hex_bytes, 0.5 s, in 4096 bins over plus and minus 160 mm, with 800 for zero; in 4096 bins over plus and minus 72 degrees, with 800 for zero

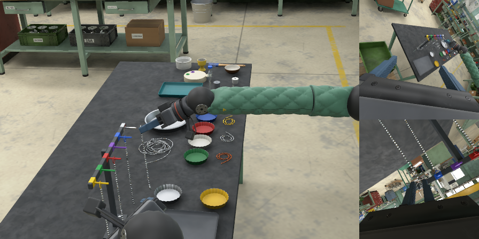R -153 759 1334, -88 47 8, -25 -31 -92, 19. L -133 579 659, -34 54 77, 71 -39 59, 110. Camera 1050, -3 48 88, 100 5 0

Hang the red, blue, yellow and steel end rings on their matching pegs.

775821923800800800E19800802801800800800000
